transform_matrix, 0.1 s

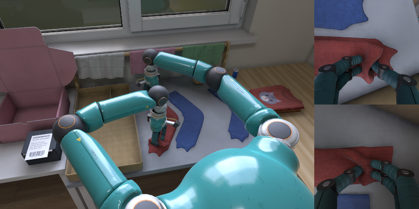R 677 -124 23, 0 -2 -100, 100 3 0, 15, tips 0 -17 145, 12 15 146, -12 15 146. L 426 -5 24, 0 0 -100, -62 79 0, 16, tips 0 17 145, 12 -16 146, -12 -16 146. Base. Camera -66 301 721, 64 -39 -65, -52 -85 0
right matrix: -0.032 0.999 0.001 0.677 0.999 0.032 -0.016 -0.124 -0.016 0.001 -1.000 0.023; gripper: 0.015; thumb: 0.000 -0.017 0.145; index: 0.012 0.015 0.146; middle: -0.012 0.015 0.146
left matrix: -0.786 -0.618 0.000 0.426 -0.618 0.786 0.000 -0.005 0.000 0.000 -1.000 0.024; gripper: 0.016; thumb: 0.000 0.017 0.145; index: 0.012 -0.016 0.146; middle: -0.012 -0.016 0.146
base: 0.000 0.000 0.000

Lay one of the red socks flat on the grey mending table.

right matrix: -0.031 1.000 0.002 0.679 0.999 0.032 -0.016 -0.124 -0.016 0.001 -1.000 0.023; gripper: 0.026; thumb: 0.000 -0.022 0.146; index: 0.012 0.021 0.147; middle: -0.012 0.021 0.147
left matrix: -0.786 -0.618 0.000 0.424 -0.618 0.786 0.000 -0.003 0.000 0.000 -1.000 0.024; gripper: 0.026; thumb: 0.000 0.022 0.146; index: 0.012 -0.021 0.147; middle: -0.012 -0.021 0.147
